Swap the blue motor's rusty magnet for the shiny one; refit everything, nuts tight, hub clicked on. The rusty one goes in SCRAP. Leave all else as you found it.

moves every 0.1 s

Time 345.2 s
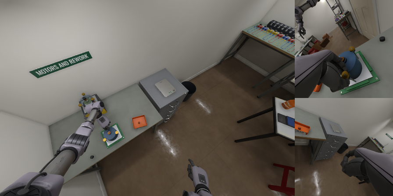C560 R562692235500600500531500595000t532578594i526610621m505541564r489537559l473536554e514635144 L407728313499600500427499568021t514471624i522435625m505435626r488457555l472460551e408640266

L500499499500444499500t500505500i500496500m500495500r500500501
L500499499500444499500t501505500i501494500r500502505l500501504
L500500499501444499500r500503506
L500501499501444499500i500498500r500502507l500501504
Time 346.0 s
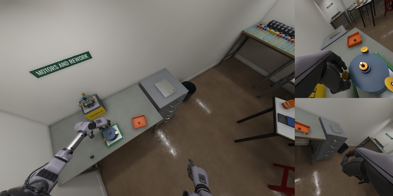C560 R562692235500600500531500595000t532578594i526610621m505541564r489537559l473536554e514635144 L407728313500600498425499434031t515476624i523430625m505430625r489460565l473462558e386639227

L500500501502455501500
L501500501501457501500
L501500500501456501500
L500501500501455501500
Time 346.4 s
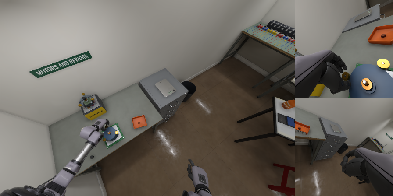C560 R562692235500600500531500595000t532578594i526610621m505541564r489537559l473536554e513635144 L408728313501600499487499401031t515476624i523430625m505430625r489460566l473462559e397645217

L500501500501452502500
L500501501501451502500
L500501502500447502500
L499500501500445501500
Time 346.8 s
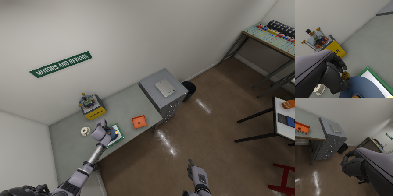C560 R562692234500600500531500595000t532578594i526610621m505541564r489537559l473536554e513635144 L408728313501600500554499416031t515476624i523430625m505430625r489460566l473462559e411650217

L500499501500443502500
L499500501499442502500
L500500501499443501500
L499499501499443501500
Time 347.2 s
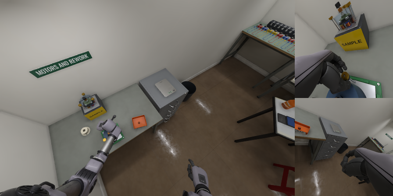C560 R562692235500600500531500595000t532578594i526610621m505541564r489537559l473536554e513635144 L407728314502600501598499482031t515476624i523430625m505430625r489460566l473462559e425653231

L499499499498444501500
L499500500498444501500
L499499500498443501500
L499498499498449501500
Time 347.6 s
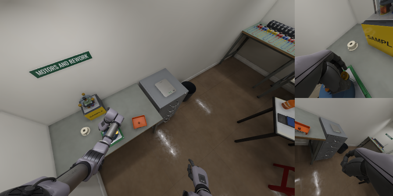C560 R562692235500600500531500595000t532578594i526610621m505541564r489537559l473536554e513635144 L407728314501600501582499558031t515476624i523430625m505430625r489460566l473462559e429650252

L499498499498458500500
L500499499498472500500
L500499499499487500500
L500500499
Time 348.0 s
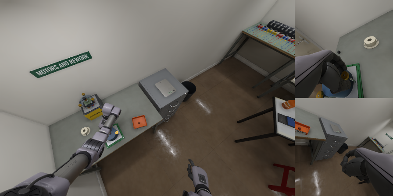C560 R562692235500600500531500595000t532578594i526610621m505541564r489537559l473536554e514635144 L407728314500600500550500586031t515476624i523430625m505430625r489460566l473462559e428646262

hold
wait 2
Lt500499500m500501500
L500500500500501500500t500496500i500504500m500504500
L500500500500502500500
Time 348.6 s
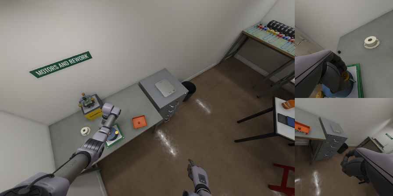C560 R562692235500600500531500595000t532578594i526610621m505541564r489537559l473536554e514635144 L407728313500600500550500587028t515475624i522431625m505432625r489460566l473462559e428646262

L500500500500503500500t500496500i500504500m500504500
L500500500500506500500t500496500i500504500m500504500
L500500500500511500500i500504500m500504500
L500500500500522500500t500496500i500504500m500499500
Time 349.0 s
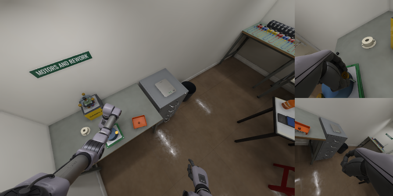C560 R562692235500600500531500595000t532578594i526610621m505541564r489537559l473536554e514635144 L407728313500600500558500582020t515471624i522436625m505436625r489460566l473462559e428647260

L500500500500533500500t500501500i500504500m500499500
L501501500500544500500t500498499i500501500m500503499
L501501500500551500500t501491497i500503498m500507498r500500499l500500499
L502501499500556500500t501484495i500506497m500509497r500500497l500500497
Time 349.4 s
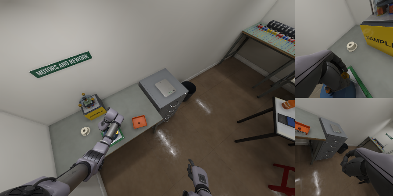C560 R562692235500600500531500595000t532578594i526610621m505541564r489537559l473536554e514635144 L407728314501600500589500546019t515471624i522438625m505436625r489460566l473462559e429651247

L501500499501557500500t501483495i499507498
L501500498501556500500r500500497l500500498
L500500498501557500500t500485496m500508497r500500497l500500498
L499500498501556500500t499485496l500500498
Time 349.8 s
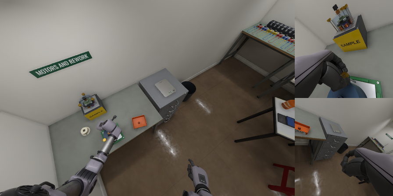C560 R562692235500600500531500595000t532578594i526610621m505541564r489537559l473536554e514635144 L408728314500600499591499459016t517469624i522439625m505437625r489460561l473462556e422653226

L499500498501556500500r500500497l500500498
L499500498500557500500
L498501498500556500500t499485495r500499497l500499498
L497500499501553499500
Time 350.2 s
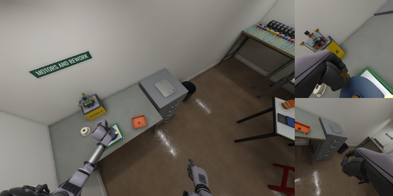C560 R562692235500600500531500595000t532578594i526610621m505541564r489537559l473536554e514635144 L408728313499600499534499406016t516469624i522439625m505437625r488460558l473462554e408649215

L497500499501548499500
L497500500500546500500t498485495r500499499l500499498
L496500500500544500500
L496500500500544499500
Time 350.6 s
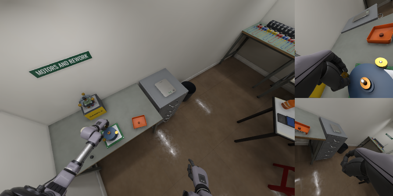C560 R562692234500600500531500595000t532578594i526610621m505541564r489537559l473536554e514635144 L408728313499600500469500405016t516469624i522439625m505437625r488458556l472461551e394644218

L496500501499544499500
L496500501499547500500
L497500502500549500500
L497499502500553499500
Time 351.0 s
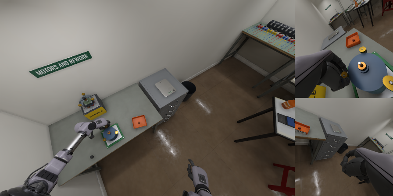C560 R562692234500600500531500595000t532578594i526610621m505541564r489537559l473536554e513635144 L408728312498600500417499444016t516469624i522439625m505437625r488458556l472461551e385638231

L497499503499555499500
L497499504499556499500
L498499504499556499500
L499499504499555500500
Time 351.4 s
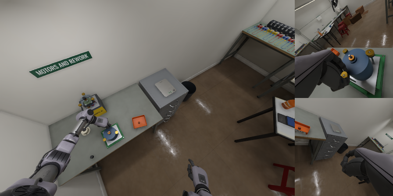C560 R562692234500600500531500595000t532578594i526610621m505541564r489537559l473536554e513635144 L407728312500600501400500509016t516468624i522439625m505436625r488458556l472461551e394640251

L500499504499556500500
L500499504499557500500
L501499503499550500500
L502499503500540501500t498487496m500510496r500499499l500499500
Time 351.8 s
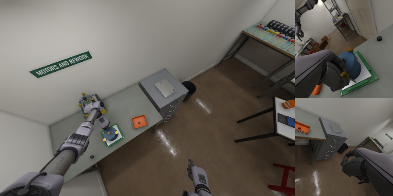C560 R562692235500600500531500595000t532578594i526610621m505541564r489537559l473536554e513635144 L406728313501600500443500582016t515468624i522439625m505436625r488458556l472461551e412639269

L502499502500525501500
L503499502499513501500
hold
L503499501500500500500
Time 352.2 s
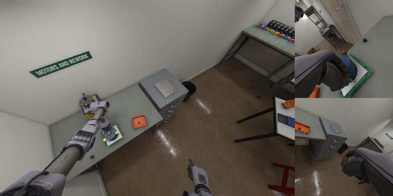C560 R562692235500600500531500595000t532578594i526610621m505541564r489537559l473536554e514635144 L406728313500600500464500593016t514468624i522439625m505436625r488457555l472460551e418639272

L502499501
hold
L502500502500497500500t500493498i500503499m500505498
L502500501500492500500t501500500i500499500m500501500
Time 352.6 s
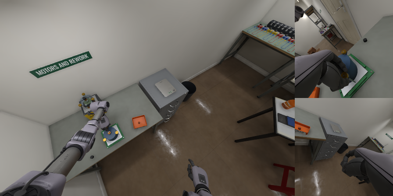C560 R562692234500600500531500595000t532578594i526610621m505541564r489537559l473536554e514635144 L406728313500600500463500593016t514469624i522439625m505436625r488457555l472460551e417639271

L502499501500483500500t500501500m500499500
L502500501500473499500i500499500
L501500501501461499500t500501500m500499500
L501500501501451500500i500499500m500499500
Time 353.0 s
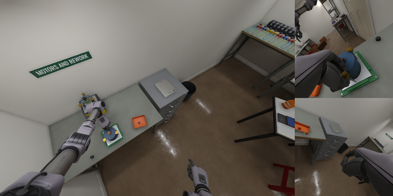C560 R562692235500600500531500595000t532578594i526610621m505541564r489537559l473536554e514635144 L407728313500600500433500574020t514470624i522436625m505434626r488457555l472460551e410639267

L500500499500444500500t500505500i500496500m500495500r500500501
L501499500500443499500i501494499r500502505l500501504
L501499500501442499500t501504500i501494499r500503506l501503505
L500500499501440499500i500498500m500500499r500502507l501502506
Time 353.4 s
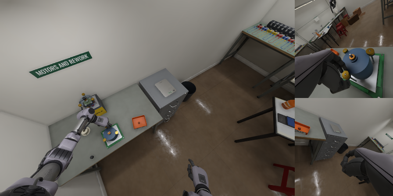C560 R562692235500600500531500595000t532578594i526610621m505541564r489537559l473536554e514635144 L407728313498600500400498502030t514475624i523430625m505429626r489459560l473461554e392640248

L501500498501443499500m500501500r500501505l500501504
L501500499501444499500r500500504l500500503
L501500499501448499500
L501500500501452500500l500500501
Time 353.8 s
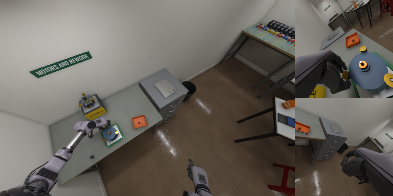C560 R562692235500600500531500595000t532578594i526610621m505541564r489537559l473536554e514635144 L407728313499600498428499431030t515476624i523430625m505430626r489460565l473462559e386639228

L501500501502456500500
L501500501502457500500
L501500500501457501500
L501500501501457501500
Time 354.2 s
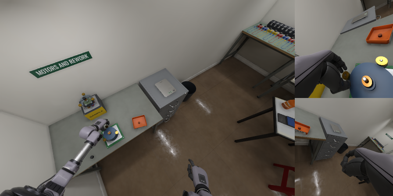C560 R562692235500600500531500595000t532578594i526610621m505541564r489537559l473536554e513635144 L407728313501600499481499402030t515476624i523430625m505430626r489460566l473462559e396644217

L501501501501454501500
L500501501500451501500
L500501501500447501500
L499500502500444502500
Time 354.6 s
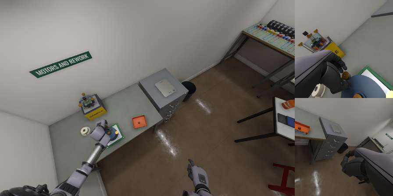C560 R562692234500600500531500595000t532578594i526610621m505541564r489537559l473536554e513635144 L408728313501600499539499408030t515476624i523430625m505430626r489460566l473462559e410650216

L499500501500442502500
L500500501500441501500
L500500501500442501500
L499499501499441501500
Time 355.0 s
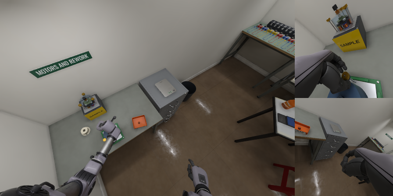C560 R562692234500600500531500595000t532578594i526610621m505541564r489537559l473536554e513635144 L407728313502600501594499466030t515476624i523430625m505430626r489460566l473462559e424653229

L499499501498442501500
L499499500498441501500
L500499500498442501500
L499499499499443501500
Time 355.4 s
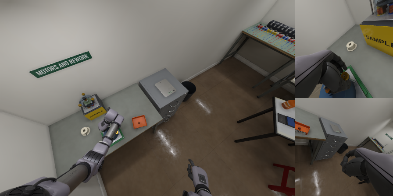C560 R562692235500600500531500595000t532578594i526610621m505541564r489537559l473536554e513635144 L407728314501600501584499554030t515476624i523430625m505430626r489460566l473462559e429650251

L499499499499449501500
L500499498498460500500
L500499499498475499500
L499499500499489500500
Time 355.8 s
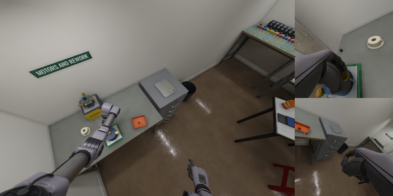C560 R562692235500600500531500595000t532578594i526610621m505541564r489537559l473536554e514635144 L407728313500600500542500591030t515476624i523430625m505430626r489460566l473462559e427645265

hold
hold
Lt500501500m500501499
Lt500497500i500503500m500505499
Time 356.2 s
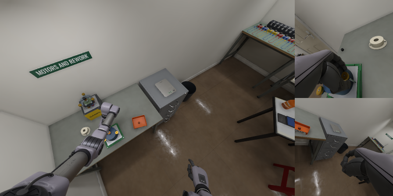C560 R562692235500600500531500595000t532578594i526610621m505541564r489537559l473536554e514635144 L407728313500600500538500593030t515476624i523430625m505430625r489460566l473462559e427644265

L500500500500501499500t500496500i500504500m500505500
Li500504500m500504500
L500500500500503500500t500497500i500504500m500504500
L500500500500506500500t500497500i500504500m500505500
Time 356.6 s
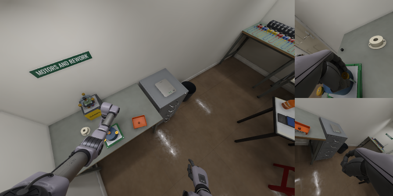C560 R562692235500600500531500595000t532578594i526610621m505541564r489537559l473536554e514635144 L407728313500600500539500592022t515472624i522435625m505435625r489460566l473462559e427644265

L500500500500511500500t500497500i500504500m500499500
L500500501500521500500t500502500i500504500m500499500
L501500501500532500500t500502500i500505500
L501500500501543500500t500497499i500501499m500503499
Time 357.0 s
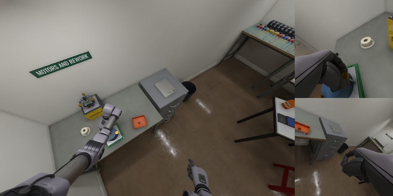C560 R562692235500600500531500595000t532578594i526610621m505541564r489537559l473536554e514635144 L407728314501600499564500577021t515473624i522438626m505435626r489460566l473462559e429647259

L501501500501550500500t501489498i500504498m500506498r500500499l500500499
L501501500500553501500t501483496i499507497m500508497r500500497l500500497
L501500499500554501500t501483495i499507498m500508497
L501500498501555500500r500500497l500500498
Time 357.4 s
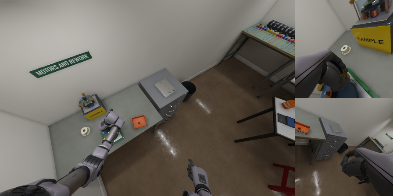C560 R562692235500600500531500595000t532578594i526610621m505541564r489537559l473536554e513635144 L407728314500600499597500524016t516469624i522440625m505437625r489460564l473462557e428653241

L500501498501556500500r500500497l500500498
L499501498500554500500i499507498l500500498
L499500498500555500500t499485495m500508497r500500497l500500498
L498500498501556500500
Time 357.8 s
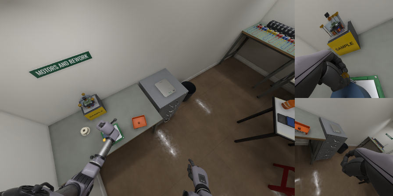C560 R562692235500600500531500595000t532578594i526610621m505541564r489537559l473536554e514635144 L408728314500600499586499448016t516469624i522440625m505437625r489460560l473462555e419653222

L498500498501554499500r500499497l500499498
L498500498500553499500
L498500498500550499500
L497500499501548500500t499484495r500499499l500499498
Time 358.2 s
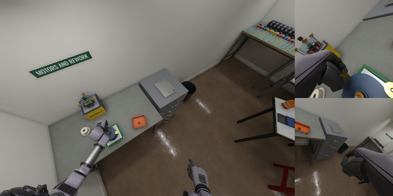C560 R562692235500600500531500595000t532578594i526610621m505541564r489537559l473536554e514635144 L408728313500600499518499402016t516469624i522440625m505437625r488459557l473461552e404648215

L497500499501546500500
L496500500500545499500
L496500501499544499500
L496500501499543500500
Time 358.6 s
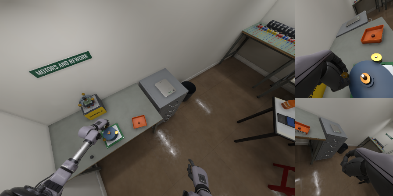C560 R562692234500600500531500595000t532578594i526610621m505541564r489537559l473536554e514635144 L408728312499600500455500411016t516469624i522440625m505437625r488458556l472461551e391642220

L496500501499546500500
L496500502499550499500
L496499502500553499500
L497499503500554499500
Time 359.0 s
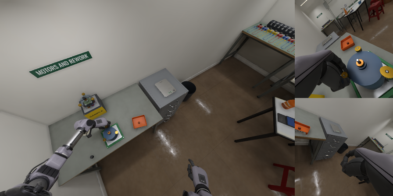C560 R562692234500600500531500595000t532578594i526610621m505541564r489537559l473536554e513635144 L408728312499600500408499460016t516469624i522440625m505437625r488458556l472461551e386638236

L497499504499554499500
L498499504499554499500t498485496r500499499l500499500
L499499504499555500500
L499499504499554500500
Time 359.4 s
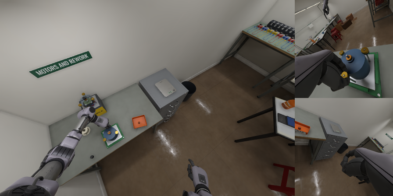C560 R562692234500600500531500595000t532578594i526610621m505541564r489537559l473536554e513635144 L407728312500600501407500536016t515468624i522439625m505436625r488457556l472460551e398640256

L500499504499554500500
L501499504499554501500
L502499503499547501500m500510496
L502499502499536501500
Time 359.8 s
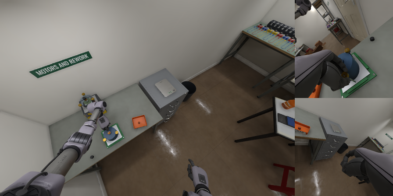C560 R562692235500600500531500595000t532578594i526610621m505541564r489537559l473536554e513635144 L406728313500600501455500589016t516468624i522439625m505436625r488457555l472460551e415639270

L502499502500522500500
L501499501500510500500
hold
hold
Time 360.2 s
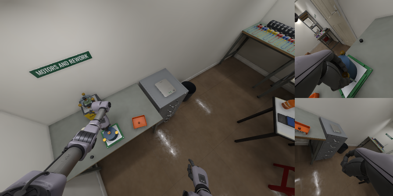C560 R562692235500600500531500595000t532578594i526610621m505541564r489537559l473536554e513635144 L407728313501600500474500597016t516469624i522438625m505437625r488457555l472460551e419639271

hold
hold
L501499501
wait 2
Lt498490497i500506498m500505498
Lt500498500i500501500m500501500
Lt500501500i500499500m500499500
hold
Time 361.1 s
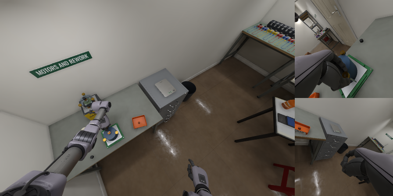C560 R562692235500600500531500595000t532578594i526610621m505541564r489537559l473536554e514635144 L407728313500600500474500597019t516470625i522436626m505436626r488457555l472460551e419639272

L500500501t500501500m500499500
Li500500499
Lt500504500i500497500m500496500
Lt500506499i501492499m500493499r500502504l500501503
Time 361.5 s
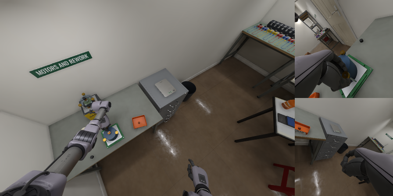C560 R562692235500600500531500595000t532578594i526610621m505541564r489537559l473536554e514635144 L407728313501600500474500597021t516471625i522435625m505434626r488457555l472460551e419639272

Lt499505500i501492500r500501505l500501504
Li500496500m500498500r500501505l500501504
Li500501500r500501506l500501504
Li500502500r500501505l500501504
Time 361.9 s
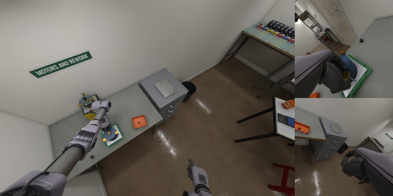C560 R562692235500600500531500595000t532578594i526610621m505541564r489537559l473536554e514635144 L407728313501600500474500597033t515477625i523428625m505429625r489459562l473461556e419639272

L500497500r500501504l500501504
L500491500500499500500
L498486497500495500500
L493485487500485501500
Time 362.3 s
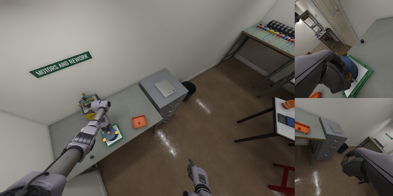C560 R562692235500600500531500595000t532578594i526610621m505541564r489537559l473536554e514635144 L407724313500600500471500596033t515477625i523429625m505429625r489460566l473462560e416641268

L487487475500473500500
L480492461500464500500
L476496452500459499500
L475498445500455499500
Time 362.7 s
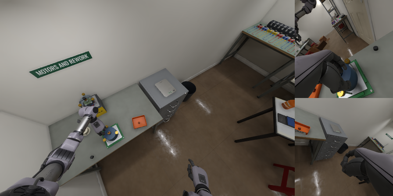C560 R562692235500600500531500595000t532578594i526610621m505541564r489537559l473536554e514635144 L400721299499600501432498573033t515477625i523429625m505429625r489460566l473462560e392640247

L474499443500453498500
L475499443500454498500
L474500443500453498500
L474503444500452498500
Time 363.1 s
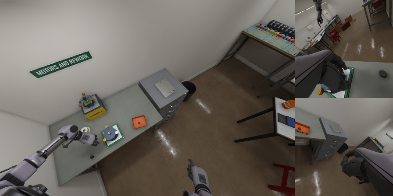C560 R562692235500600500531500595000t532578594i526610621m505541564r489537559l473536554e514635144 L390721276500600500402500517033t515477625i523429625m505429625r489460566l473462560e364617225

L475509448500450499500
L478520458501450500500
L483530467500451501500
L490535479500458501500
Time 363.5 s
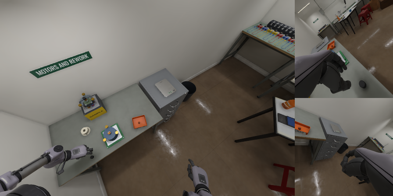C560 R562692234500600500531500595000t532578594i526610621m505541564r489537559l473536554e514635144 L381728258500600500414500450033t515477625i523429625m505429625r489460566l473462560e359607213

L495534489500466500500
L498526497501478500500
L499516499500488500500
L500507500500495500500
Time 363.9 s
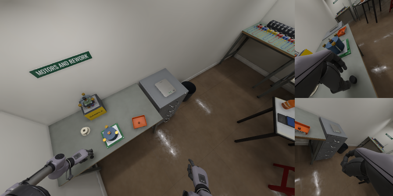C560 R562692235500600500531500595000t532578594i526610621m505541564r489537559l473536554e513635144 L380739255500600500437500422033t515477625i523429625m505429625r489460566l473462560e366616206

L500502500
hold
hold
hold
L501506498
